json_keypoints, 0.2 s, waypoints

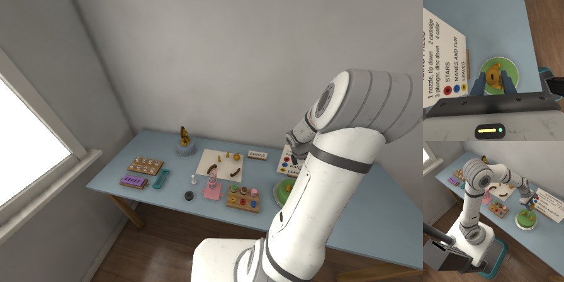R 427 -289 224, -11 -49 -87, -97 25 -2, 34. Base. Camera 7 152 778, 75 2 -66, 3 -100 0
{"arm": {"points": [440.2, -231.0, 327.8, 452.5, -296.1, 224.3, 400.7, -282.6, 223.5]}, "base": [0.0, 0.0, 0.000]}

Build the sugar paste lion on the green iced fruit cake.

{"arm": {"points": [440.4, -231.8, 320.5, 452.2, -297.0, 217.0, 401.4, -283.7, 216.2]}, "base": [0.2, 0.0, 0.000]}
